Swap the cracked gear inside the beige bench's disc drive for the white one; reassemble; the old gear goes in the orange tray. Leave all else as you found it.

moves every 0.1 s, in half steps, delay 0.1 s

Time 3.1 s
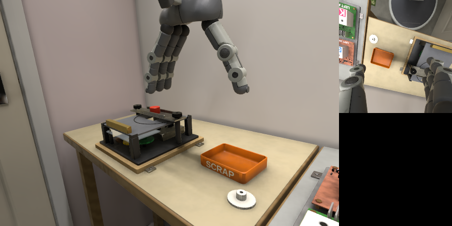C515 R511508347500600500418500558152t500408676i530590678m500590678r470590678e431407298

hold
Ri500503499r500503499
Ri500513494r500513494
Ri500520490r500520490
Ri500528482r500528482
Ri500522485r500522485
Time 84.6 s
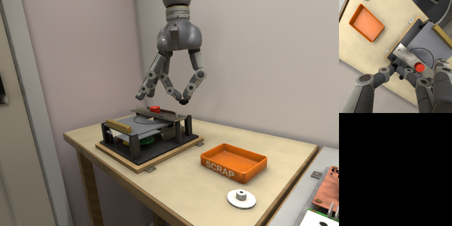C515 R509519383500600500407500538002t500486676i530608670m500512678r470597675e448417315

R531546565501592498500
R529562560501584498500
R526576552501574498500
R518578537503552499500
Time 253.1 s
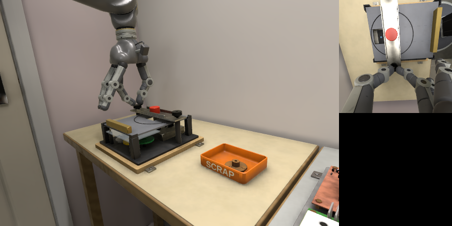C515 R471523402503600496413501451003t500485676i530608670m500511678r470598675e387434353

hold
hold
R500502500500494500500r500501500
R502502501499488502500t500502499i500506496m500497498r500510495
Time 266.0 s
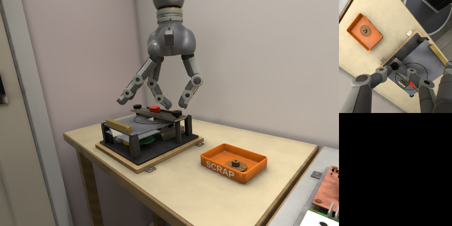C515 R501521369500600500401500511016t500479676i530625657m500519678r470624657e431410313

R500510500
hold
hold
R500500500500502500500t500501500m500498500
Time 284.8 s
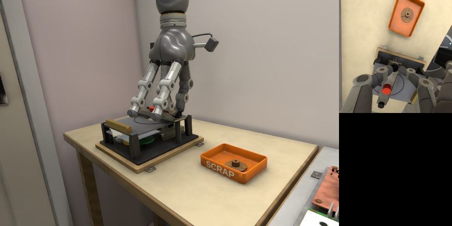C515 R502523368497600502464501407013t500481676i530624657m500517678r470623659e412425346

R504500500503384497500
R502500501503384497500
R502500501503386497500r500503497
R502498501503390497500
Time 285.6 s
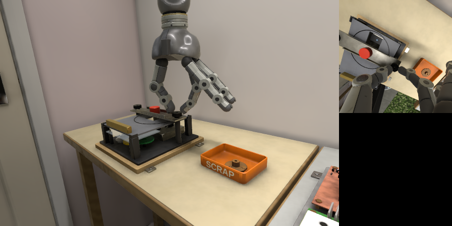C515 R503523368498600503598503482013t500480676i530624657m500517678r470622659e424414326

R499500502501396498500
R499500504501396498500
R499500502503396497500
R498500499503396497500
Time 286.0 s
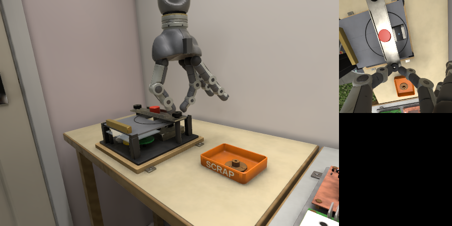C515 R503523369498600502581500559012t500481676i530624657m500517678r470622659e427413322

R497500501503396497500
R499500502503396499500
R497500501501398498500
R497500501501400496500
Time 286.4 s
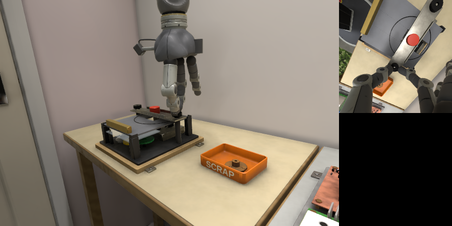C515 R502523369498600502514498599012t500481676i530624657m500517678r470622659e430412318

R496500499503400497500
R499500497503400499500
R498500499503400499500
R498500499503400497500e502498494
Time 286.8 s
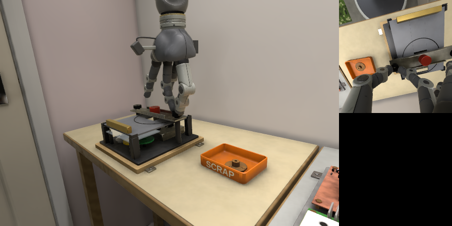C515 R502523369497600503440496580012t500481676i530624657m500517678r470622659e432411315

R499500497503400497500
R499500497501400498500
R501500498501410498500
R500500500503448499500
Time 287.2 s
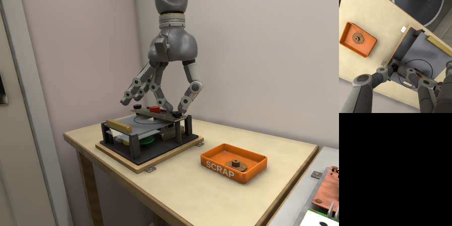C515 R502523369497600502402497518012t500481676i530624657m500517678r470622659e433411313

Rt500501499
hold
hold
Rt500505500m500495500r500502498
R500500500500508500500t500504500
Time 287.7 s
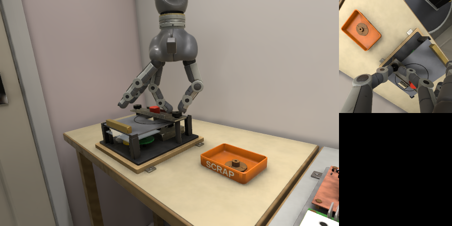C515 R501523369497600503401497512011t500482675i530624657m500517678r470622659e433411313

R500500500498526499500
R500500500497546501500t500504500m500495500r500503497
R499500502499572502500t500504500m500495500
R501502503499592504500t500499500m500495500
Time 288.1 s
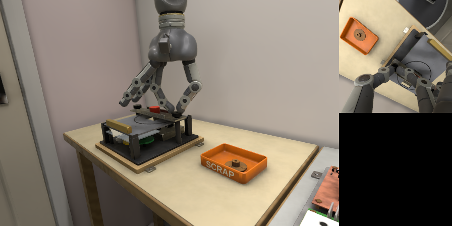C515 R502523369498600502407497538002t500486675i530624657m500512678r470621660e432411314

R501502503497598503500t500501499i500499501m500496498r500503497
R504502501497600503500t500504498i500494505m500492496r500499500
R504502500497600503500i500493506r500495504
R504502500497600501500i500492506m500492496r500494505
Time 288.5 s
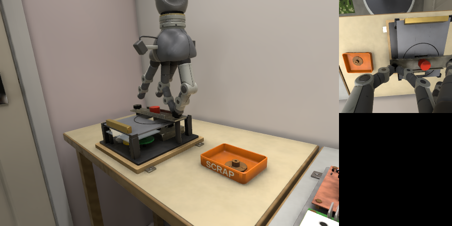C515 R502523369497600502459497591002t500486675i530622659m500511679r470618663e431411316

R503502499497602501500i500492506r500495504e487502517
R503502499499600502500i500492506r500497502
R503502499499600504500i500492505r500497502
R503500497497602503500i500492505
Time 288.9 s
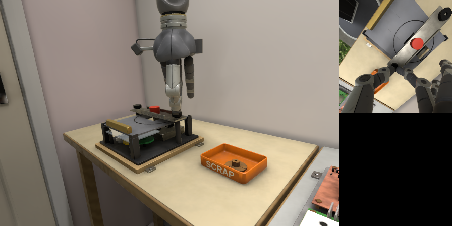C515 R503523369498600503535498594002t500486675i530612666m500511678r470611668e429412320

R503500497497604503500i500492505r500497502
R501500496497604503500i500492505
R501502496497604503500i500492504e484506520
R500502496497604503500i500493504r500498501
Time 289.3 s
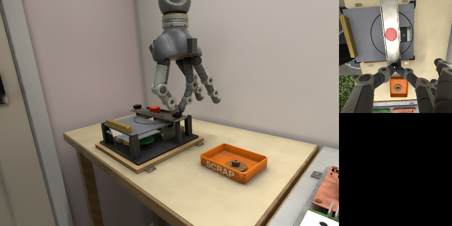C515 R503523369497600503592502540002t500486676i530603672m500511678r470608670e426413323

R500502496497604503500
R500502496497606503500
R497502497497608503500r500497501e479510528
R497502497497608503500
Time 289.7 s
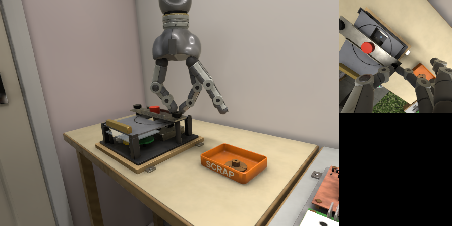C515 R503523368497600503592504460002t500485676i530598675m500511678r470607671e423415328

R497500497497608503500r500496502
R496502499496610505500r500495503e474520542
R496502499496612505500r500494503
R496502500496614505500
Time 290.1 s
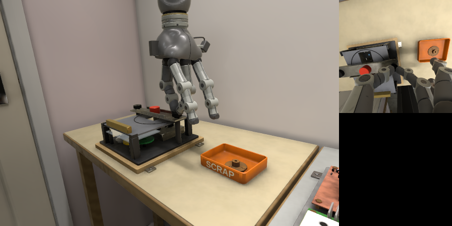C515 R503523368497600503530504405002t500485676i530597675m500511678r470601673e417419337

R496500500497614503500
R497500501497614503500
R497502501496614505500e471554568
R499502502496614505500
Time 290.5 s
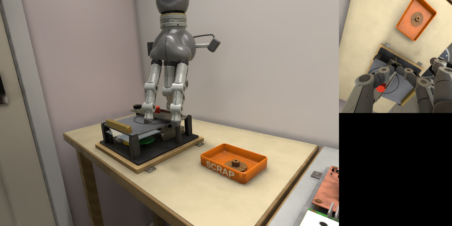C515 R502523368497600504445502417002t500485676i530597675m500511678r470597675e410428350

R499502504494614504500
R499500502496608505500
R499500502497566503500
hold
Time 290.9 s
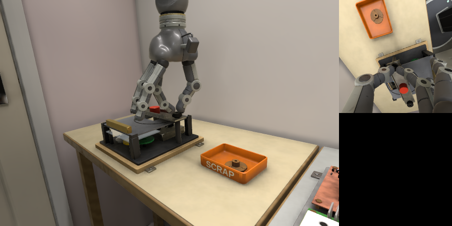C515 R501523368497600503401498483002t500486676i530597675m500511678r470597675e406440362

R500502500500502500500
hold
hold
R501502498500496500500
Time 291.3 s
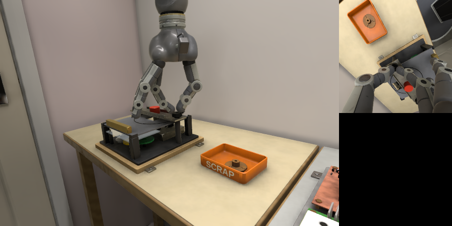C515 R501523368497600503401498487002t500486676i530597675m500511678r470597675e406441362

R501502498500488500500t500502499i500507496m500495498r500507496
R501500498502474501500t500499500i500517490m500501499r500517490
R501500498503454499500t500496500i500520488m500505500r500521486
R501502498503424497500t500495500i500518488m500506500r500516489
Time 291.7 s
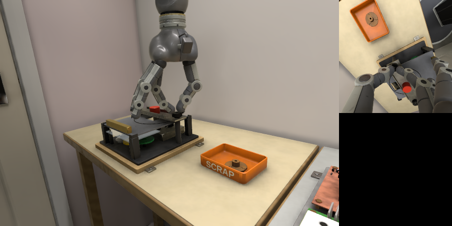C515 R502523368497600504404498472003t500485676i530608670m500512678r470608670e407437358

R501500498503398497500i500513490r500513490
R503500497503386497500t500495501m500502500
R505500498504384495500t500497501
R502500501504386495500i500502498r500502498
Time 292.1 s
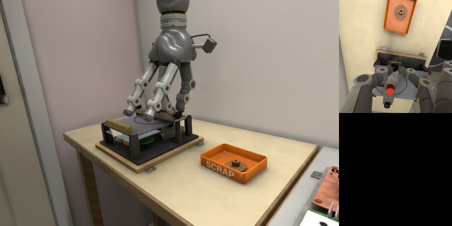C515 R502523367496600503452501412012t500481676i530623659m500517678r470623658e412424345

R502500501504386495500
R504500500504386495500t500501500i500502498
R504498500503386497500i500503497
R501498503503388497500
